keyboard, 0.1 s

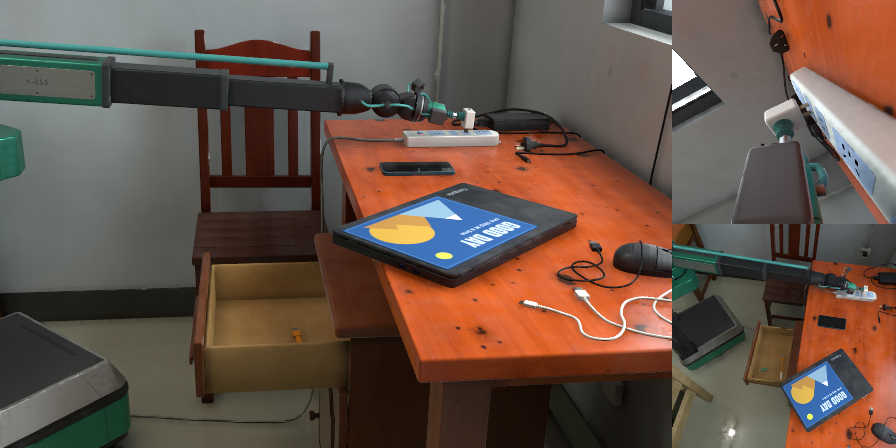R 304 446 1860, 97 21 11, -23 96 15, 0. Camera 819, 1 36 93, 100 -2 0

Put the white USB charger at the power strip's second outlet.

> f2
